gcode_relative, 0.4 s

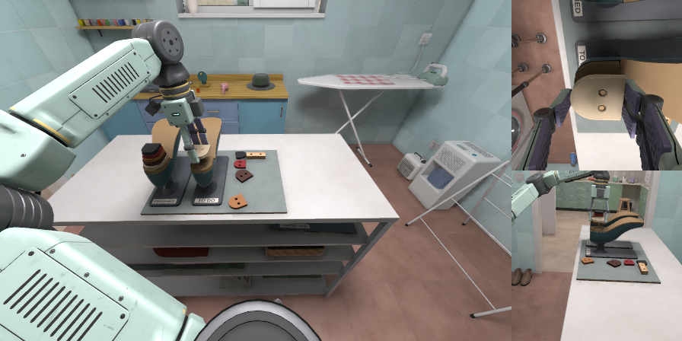R 657 174 1052, -3 -11 -99, 100 1 -3, 60. Camera 240 2 1343, 75 2 -66, 2 -100 0

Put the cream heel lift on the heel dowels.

G91 G1 X0.6 Y-0.2 Z-10.1 A0.0 B-0.1 C0.8 S51.0
